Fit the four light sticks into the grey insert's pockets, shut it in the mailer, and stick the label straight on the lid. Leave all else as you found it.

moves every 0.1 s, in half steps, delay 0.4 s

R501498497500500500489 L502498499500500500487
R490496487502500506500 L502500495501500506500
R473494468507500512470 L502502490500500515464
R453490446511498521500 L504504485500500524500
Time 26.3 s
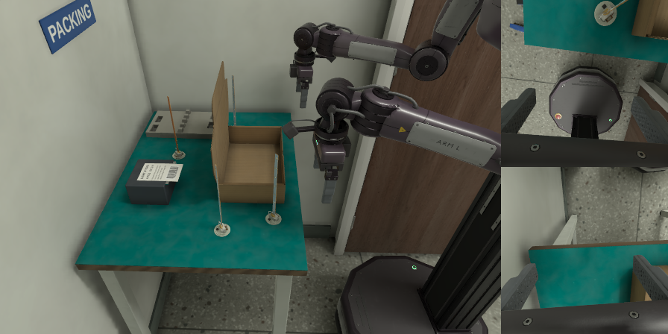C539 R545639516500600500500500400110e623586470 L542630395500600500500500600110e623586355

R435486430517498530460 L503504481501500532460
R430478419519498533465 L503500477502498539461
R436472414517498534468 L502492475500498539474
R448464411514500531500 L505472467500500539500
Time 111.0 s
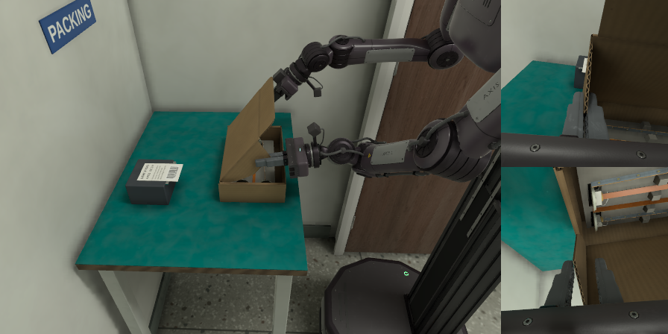C539 R510630489432573503492497400024e638583483 L503635422401514500500497600002e586583364

R541440483493512497500
R529450479487522494514
R520458475484530494500
R514460474484532494507
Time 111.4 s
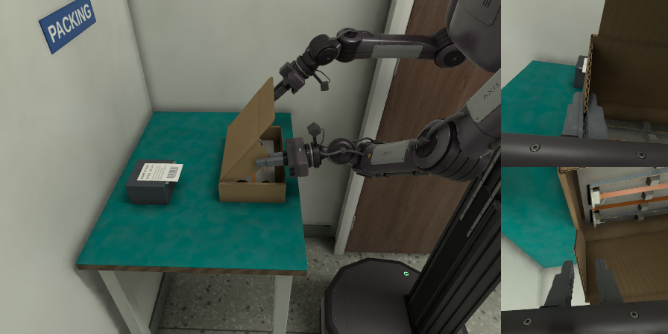C539 R518622488432573503492497400024e646581483 L503635422401514500499497600002e586583364

R510460472483534492500
R505460471483534492505
R498464471483532492500
R492468469483532492500
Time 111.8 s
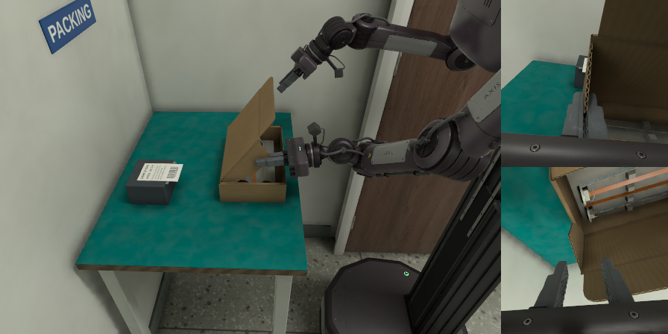C539 R524611484436576508474488404044e647583475 L504635422401514500499497600002e586583364

R484470468484534494500
R479474468484534494500
R473476470483534492500
R467478471483534492500
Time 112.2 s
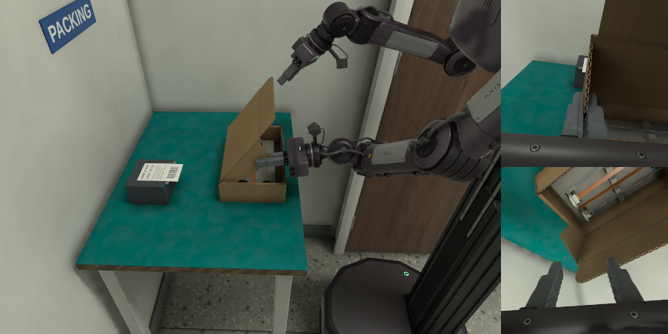C539 R524603478443581513450478417050e640585474 L504635422401514500499497600002e586583364

R464482471484532494500
R464486473484532494500
R463488476483532492500
R463492479483532492500
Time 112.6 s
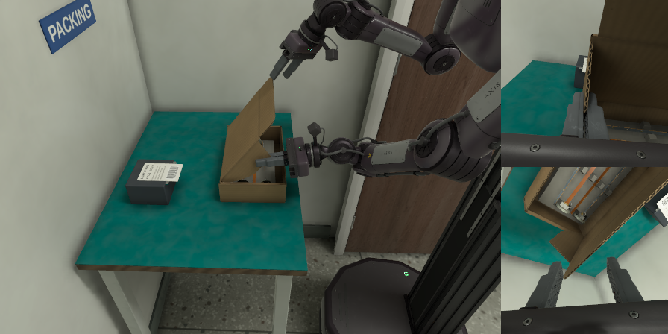C539 R519597471452586516428472436050e624585479 L504635422401514500499497600002e586583364

R464496481484532494500
R463498483484534494500
R467500486483534492500
R472502487484532494500
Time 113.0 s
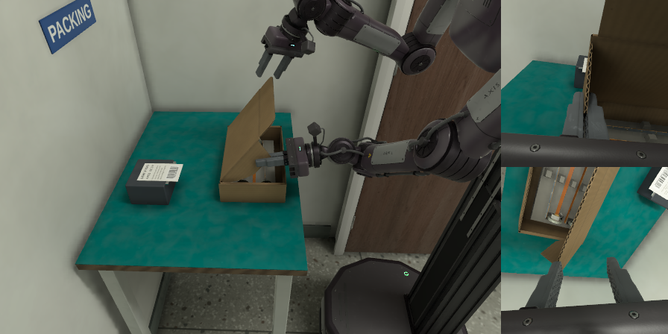C539 R510595466461591515413470461050e609584476 L504635422401514500499497600002e586583364

R481510489485528495500
R493516490488522496500
R509518492
R517514496
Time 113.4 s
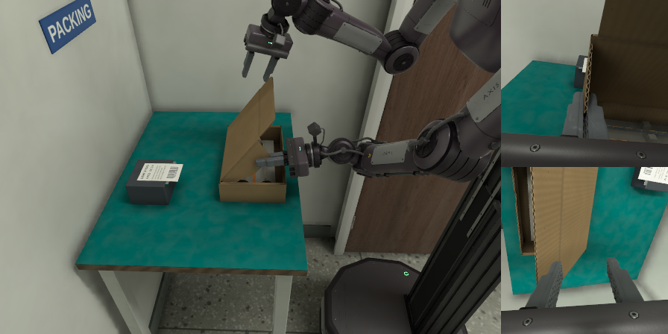C539 R502595463471595512405472488050e597581472 L504635422401514500499497600002e586583364

R513506499
R506500498
hold
R502500499
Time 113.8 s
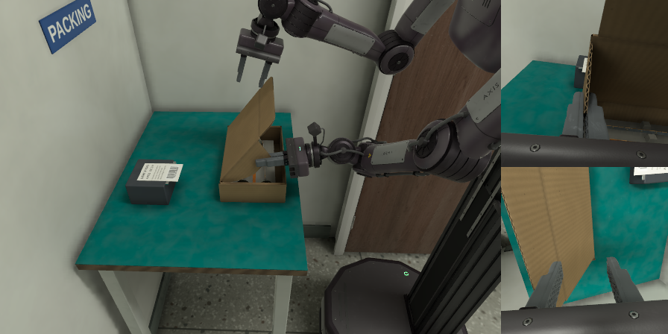C539 R501599461475596509403475503050e597581471 L504635422401514500500497600002e586583364

hold
hold
hold
R502500499
hold
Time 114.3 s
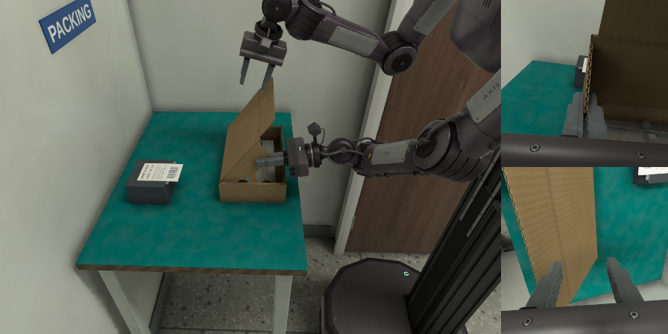C539 R502599461475596509403474502050e598582471 L504635422401514500500497600002e586583364

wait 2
R515508497
R529518498
R538524497499502503500
R538528497
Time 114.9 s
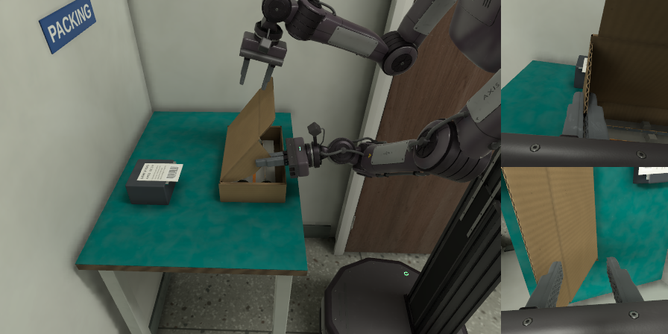C539 R502600461475596509403474502050e598582471 L504635422401514500500497600002e586583364

R532534498500500504500
R527542497
R518552498501500502500
R506554498500500504500
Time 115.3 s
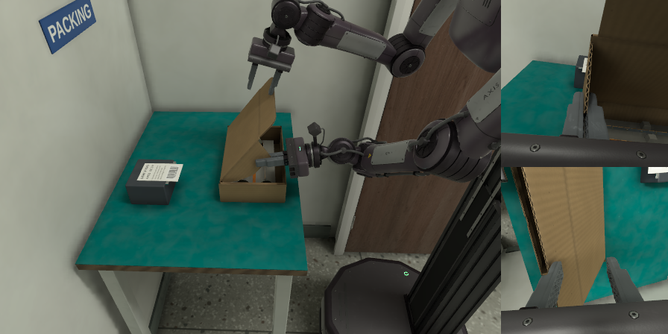C539 R509604461473596509404473503049e606584472 L504635422401514500500497600002e586583364

R493552500
R484550501500500504500
R478540500
R477530501500500504500
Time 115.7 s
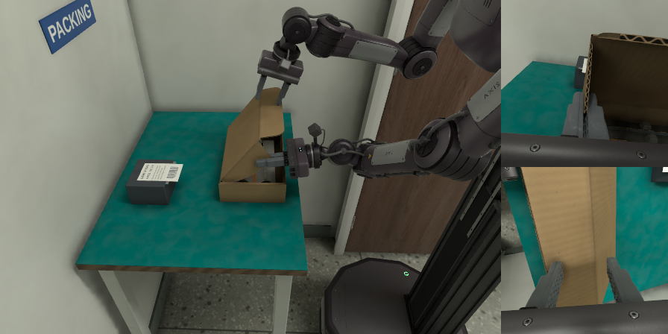C539 R513614461470595509405470503050e614586472 L504635422401514500500497600002e586583364

R478520500500500504500
R483514499 L502498499501500502518
R490508499
hold
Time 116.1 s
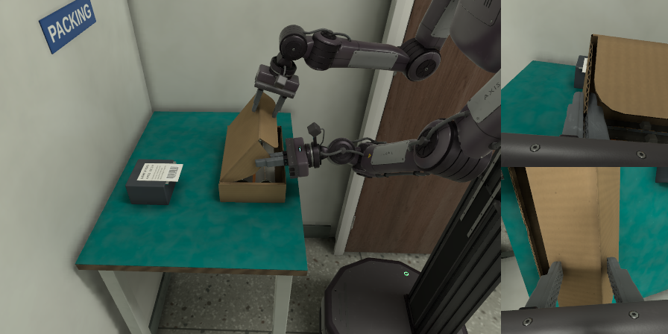C539 R509622461469595509405468503050e614586470 L503635422401514500500497600002e586583364

hold
hold
L502500499500500500500
L503502498501500497500
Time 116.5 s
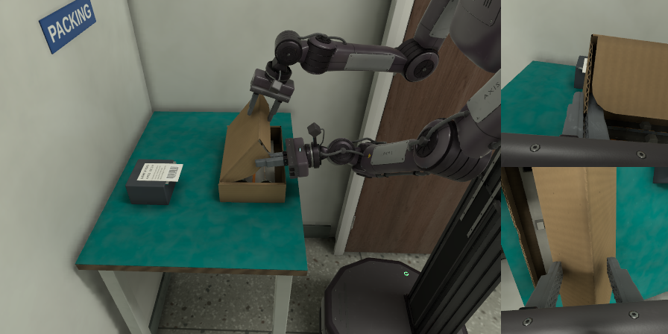C539 R507624461468594509405468503050e612586469 L503635422401514500499497600003e586583364

L515516497500500486500
L528530496500500474500
L536540496498500468500e503504467
L538542492499500465500e502502466
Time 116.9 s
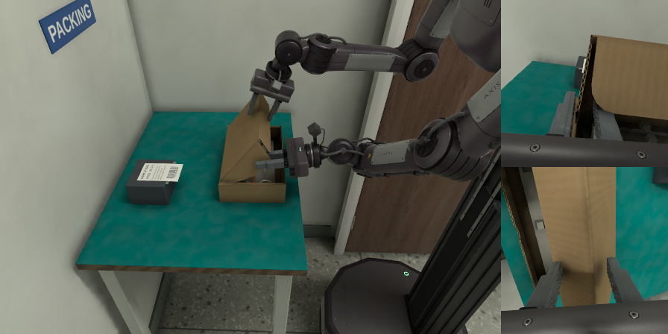C539 R507624461468594509405467503050e612586469 L504635422401514500500497600020e586583364

L527530468498500468500e498502442
R500504500499500503500 L510510441499500472515
R506512498501500509500 L496492419499500472500
R513524499503500515500 L489478405499500472530
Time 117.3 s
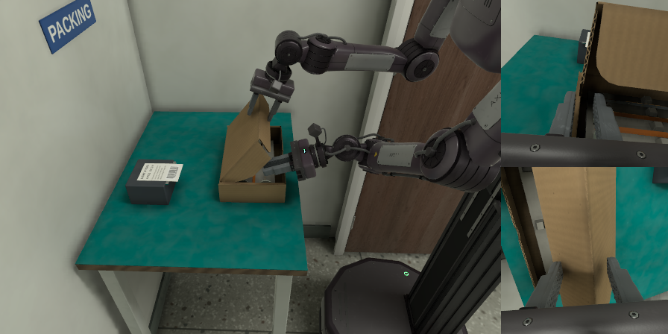C539 R507624461468594509405467503050e612586469 L511643421407537500499498600020e587584356

R521536499501500521500e556504516 L483464404499500477500e490470385
R525544498500500526500e566502517 L482456414501500483535e492464398
R526552500501500528500e565498513 L485458436501500490500
R522554500501500528500e559496510 L488466460500500493500
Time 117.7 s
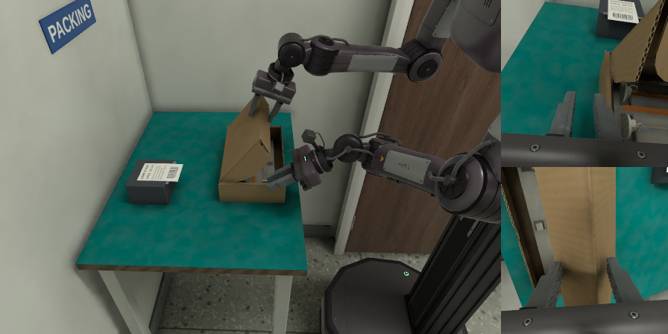C539 R508626461463592510407462503051e617586470 L511642405417556499498499600025e586582334

R517554501501500528500e549496509 L494480483
R516552502500500526500e540494507
R511542502501500521500 L500500500
R506528501501500513500
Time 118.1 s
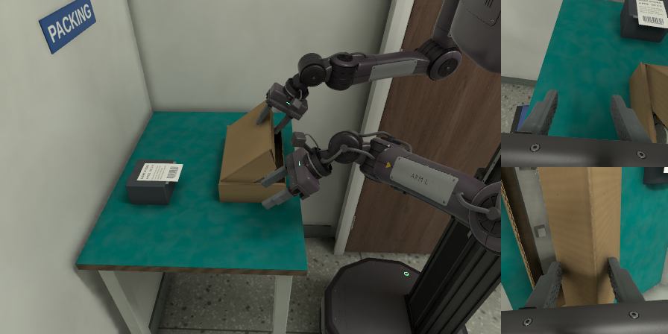C539 R513636461445583510417444502051e632586473 L507634390423564499499499600060e585575317

R501516502
hold
R500502500500502500500
hold
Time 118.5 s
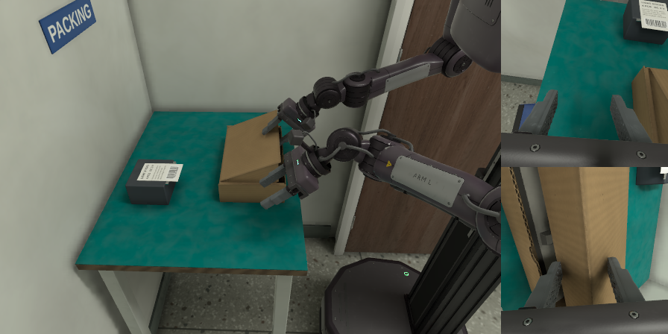C539 R516644461432573511427432502051e639585474 L507633389423564499498499600060e585575316

R500502500500500500500
hold
R501502502501500497503
R508500502500500488500
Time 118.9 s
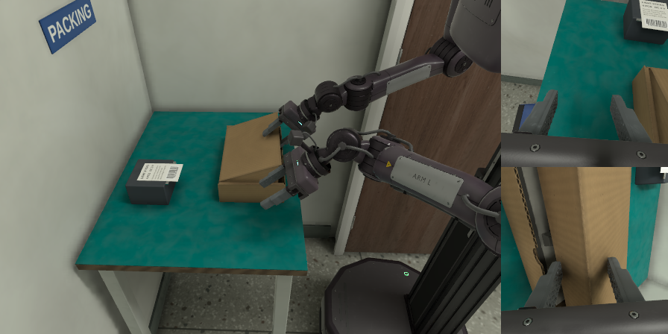C539 R516645461432572511428431502051e639585474 L507633389423564499498499600060e585575316

R516500499499500477500
R516502499498500468500
R514504500499500462500
R512506500499500462500
R512510500498500461500
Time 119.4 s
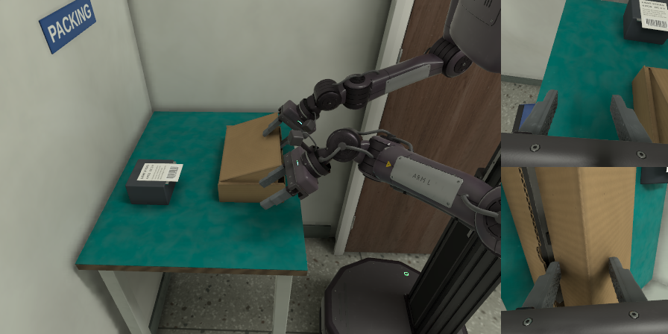C539 R517645461439578511422438502055e638585474 L507633389423564499498499600060e585575316

R509510499498500461500
R507510500500500460500
R507510500500500460500
R507512500498500461500
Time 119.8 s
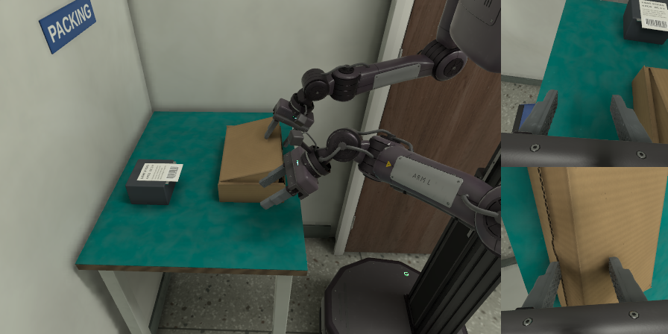C539 R520646461463592510407462503055e629587470 L507633389423564499498499600060e585575316

R506518501498500463500
R503522501499500469500
R503518501500500481500
R503510501
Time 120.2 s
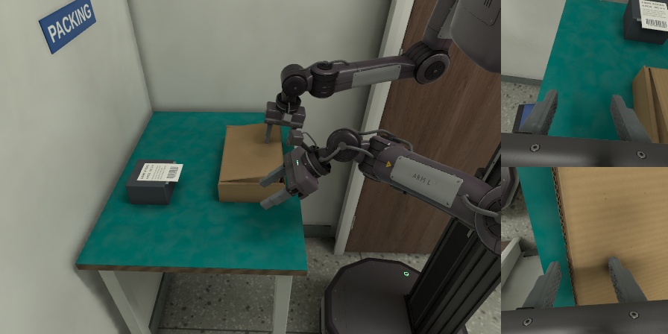C539 R521648460492599509400492503054e615586466 L507633389423564499498499600060e585575316

R503506501
hold
hold
hold
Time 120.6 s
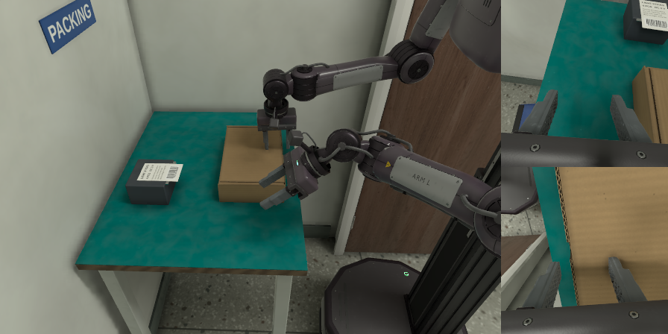C539 R521651460508599508400507503054e607585464 L507633389423564499498499600060e585575316

R503480501
R501458502501500502492
R487450506502502511500
R475458509501506521500
R464476511502508529500
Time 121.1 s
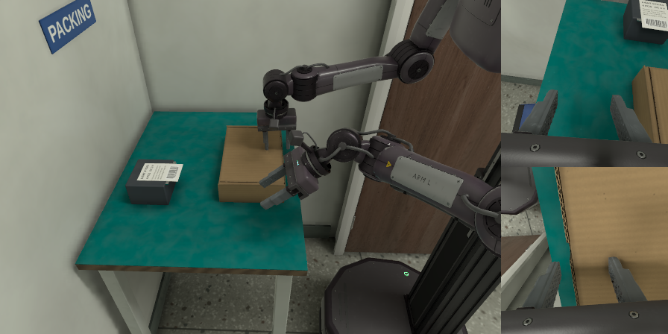C539 R521651460507599508400507503054e607585465 L507633389423564499498499600060e585575316

R454492513502510537500
R449490514502510537493
R449478514502510537500
R447468513502510537493e505500516
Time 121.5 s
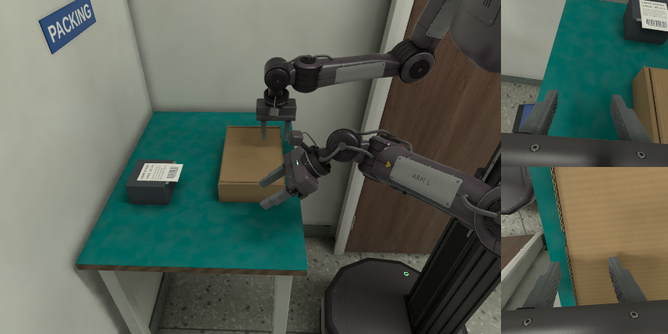C539 R517642462497600509400496506049e609585467 L507633389423564499498499600060e585575316

R447464513502510537500
R447464513502510537500
R452468514502510537500
R453472516503510538500
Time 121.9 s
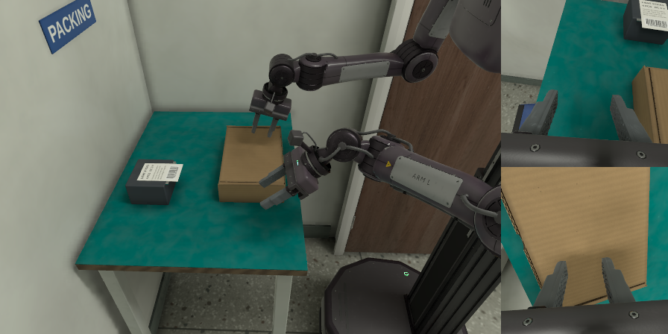C539 R506639465471595512406469513033e612586469 L507633389423564499498499600060e585575316

R459478514504510536500
R472484511502506525500
R485490507501504516500
R495494503
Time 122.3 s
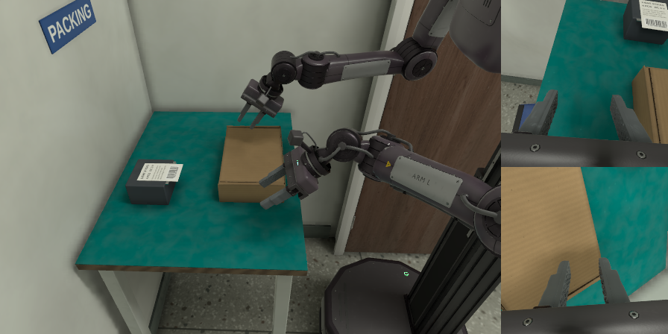C539 R494631468447583517419444519032e612585472 L507633389423564499498499600060e585575316

hold
hold
hold
B502500505
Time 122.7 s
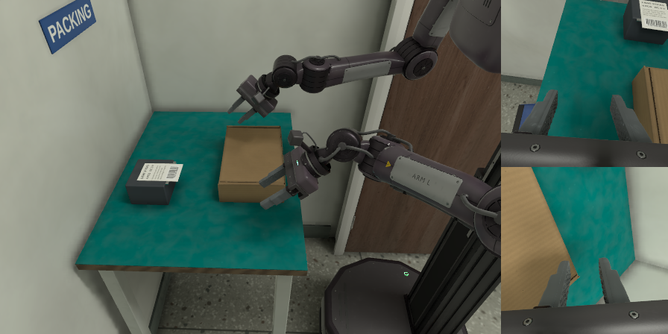C539 R488629470434572521431431522032e613585472 L507633389423564499498499600060e585575316

B507500518
R502500499 B514500536
B520501551
B524501558
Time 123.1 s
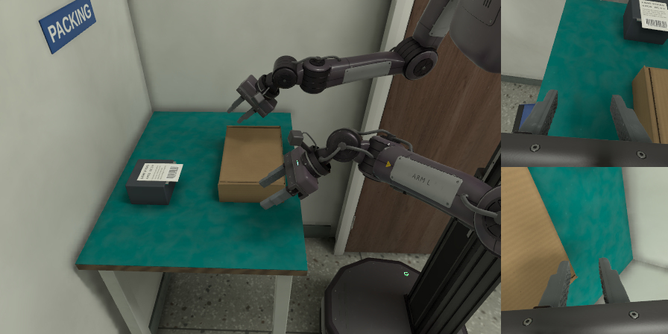C539 R487628469434572521431431522032e612585472 L507633389423564499498499600060e586575316

B524501559
B521501552
B515501539
B508501521
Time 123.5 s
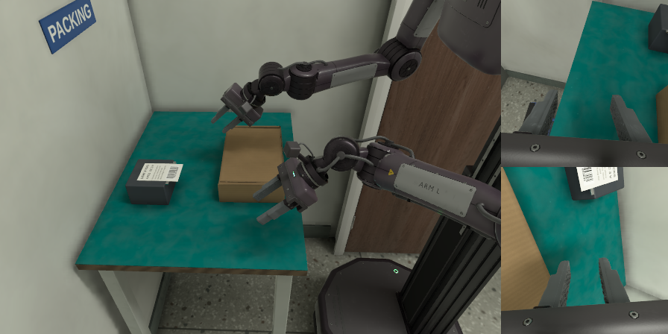C539 R471629449432572511428431512032e594585469 L502633372424564488484499599060e590575311

hold
hold
hold
hold
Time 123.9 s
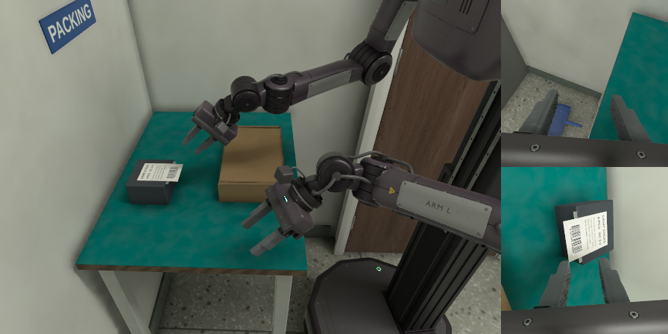C539 R460629428431573503427431503032e580585464 L500633355426564479472499596060e595575307

hold
hold
hold
hold
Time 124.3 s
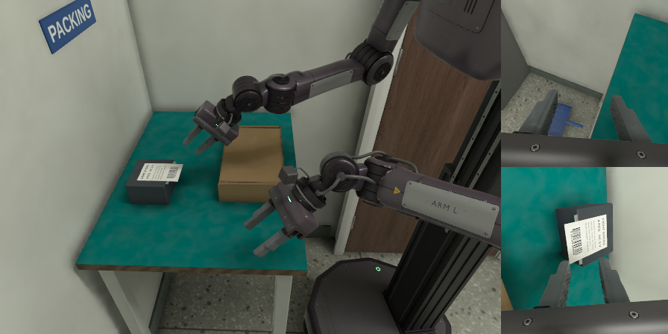C539 R461629429431572503428431503032e580585464 L501633357426564479472499596060e595575307

hold
hold
R490526503
R477554505
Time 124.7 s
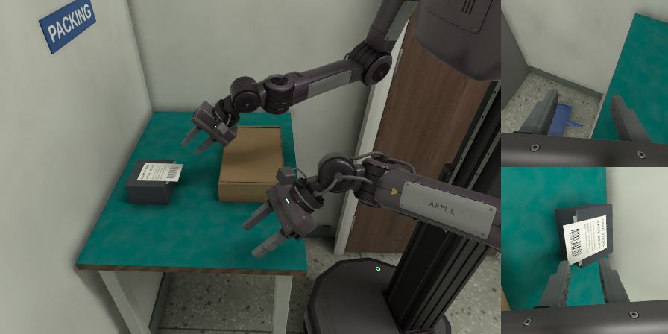C539 R460629429431572503428431503032e580585464 L500633356426564479472499596060e595575307

R468570506
R466572506499500503500
R470558505
R472540505
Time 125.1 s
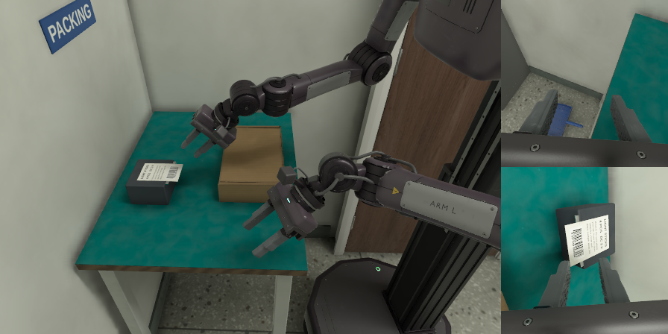C539 R458635430431573503427431503032e578585462 L500633356426564479472499596060e595575307

R475528501
R480520502500500500484
R488500502
R496480501500500500477e492496507
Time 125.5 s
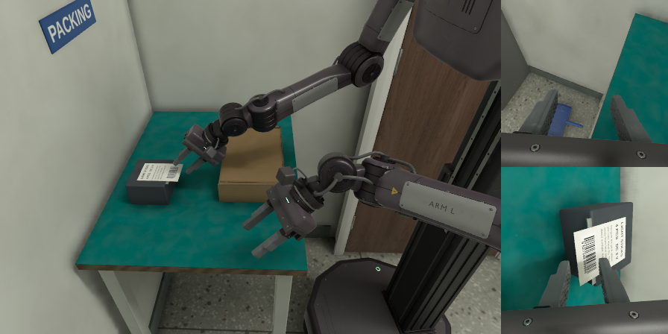C539 R450648431431572503428430503032e570583457 L500633356426564479472499596060e595575307

R498472501
R499474503
R495482504501500502485
R499496503500500500500
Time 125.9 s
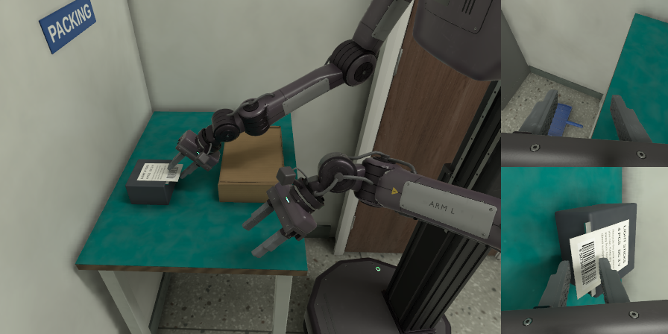C539 R446649431431572503428431503029e567582456 L500633356426564479472499596060e595575307

hold
hold
hold
hold
